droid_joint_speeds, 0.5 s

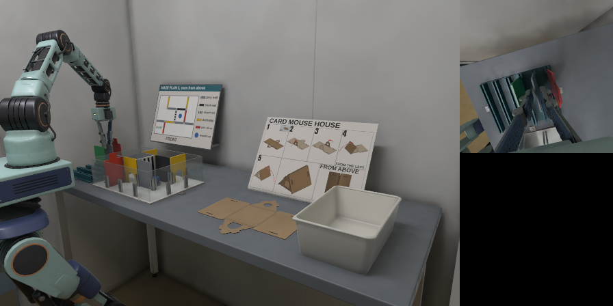R joints -45 46 -12 78 10 58 -59, 500 360 118, 0 0 -100, 100 0 0, 19. Torso joints 354. Base. Camera -366 -1081 427, 77 60 -23, 61 -79 -2

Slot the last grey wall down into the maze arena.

[0.01, 0.03, 0.01, 0.01, 0.00, -0.04, 0.00, 0.86, 0.000, 0.000, 0.000, 0.000]
